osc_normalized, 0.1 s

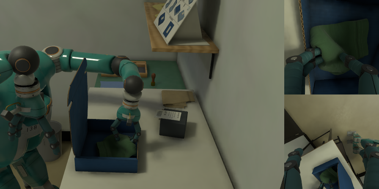R 450 -338 262, 0 0 -100, -100 3 0, 126, tips 0 -75 146, 12 74 147, -12 74 147. L 522 62 60, -11 -6 -99, -90 -41 12, 35, tips 0 27 145, 12 -26 147, -12 -26 147. Base. Camera 1002 -890 765, -36 83 -43, 91 41 4

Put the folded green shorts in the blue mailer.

[0.000, 0.000, 0.000, 0.000, 0.000, 0.000, -1.00, 0.000, 0.000, 0.000, 0.000, 0.000, 0.000, 0.000, 0.000, 0.000, 0.000, 0.000, 0.000, 0.000, 0.000, 0.000, 0.44, 0.000, 0.000, 0.000, 0.000, 0.000, 0.000, 0.000, 0.000, 0.000, 0.000, 0.000, 0.000]
